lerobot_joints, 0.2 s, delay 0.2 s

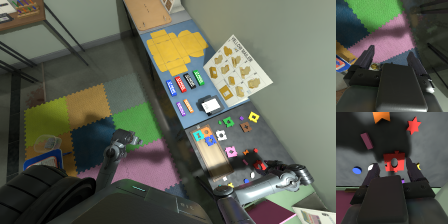R joints 4 4 57 92 -3 -98 -106, 281 -595 44, 0 1 -100, 78 -62 -1, 75. L joints -41 -3 3 132 -6 -90 1, 200 250 59, 0 0 -100, 0 -100 0, 94. Torso joints 489. Base. Camera 210 15 834, 30 9 -95, 29 -96 0
{"right_j1.pos": 3.7, "right_j2.pos": 4.1, "right_j3.pos": 56.6, "right_j4.pos": 91.8, "right_j5.pos": -2.7, "right_j6.pos": -97.8, "right_j7.pos": -105.6, "right_grip.pos": 80, "left_j1.pos": -41.5, "left_j2.pos": -2.8, "left_j3.pos": 3.2, "left_j4.pos": 131.7, "left_j5.pos": -5.6, "left_j6.pos": -90.1, "left_j7.pos": 1.3, "left_grip.pos": 100, "t1.pos": 489.5, "forward.pos": 0.0, "left.pos": 0.0, "turn_left.pos": 0.0}

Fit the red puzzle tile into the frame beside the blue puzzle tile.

{"right_j1.pos": 3.8, "right_j2.pos": 5.6, "right_j3.pos": 56.5, "right_j4.pos": 89.1, "right_j5.pos": -0.1, "right_j6.pos": -96.1, "right_j7.pos": -101.4, "right_grip.pos": 80, "left_j1.pos": -41.4, "left_j2.pos": -2.7, "left_j3.pos": 3.1, "left_j4.pos": 131.6, "left_j5.pos": -5.6, "left_j6.pos": -90.1, "left_j7.pos": 1.5, "left_grip.pos": 100, "t1.pos": 489.5, "forward.pos": 0.0, "left.pos": 0.0, "turn_left.pos": 0.0}
